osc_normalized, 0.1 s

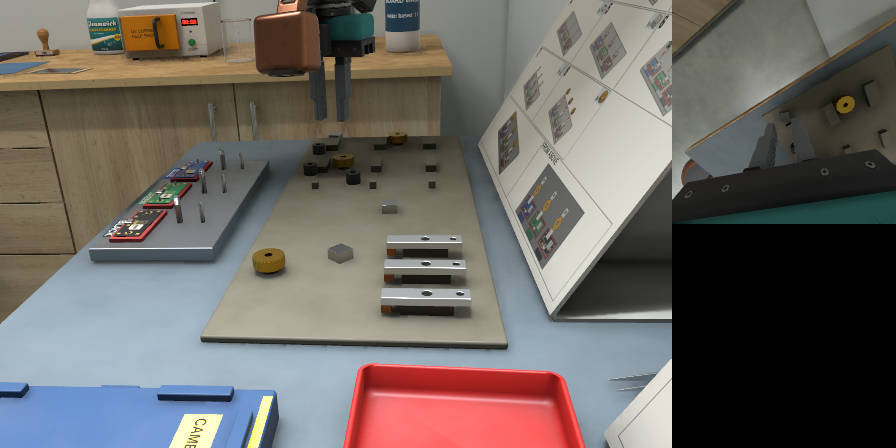R 873 198 47, 0 -1 -100, 85 -53 0, 22. Camera 769 -625 230, 11 92 -38, 99 -14 -5

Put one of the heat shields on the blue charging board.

[0.002, 0.000, -0.011, 0.000, 0.000, 0.000, 0.61]
